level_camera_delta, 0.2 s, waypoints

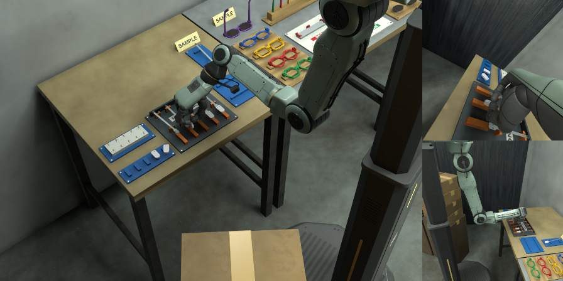R -130 1287 1210, -12 99 -6, -89 -13 -43, 0, tips 22 47 129, 25 66 131, 8 54 75, -14 52 67. Base. Camera 1324, -3 75 66, 100 5 0

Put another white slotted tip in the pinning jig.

R463500486493495508501t501505498i501495498m500499501r500500500
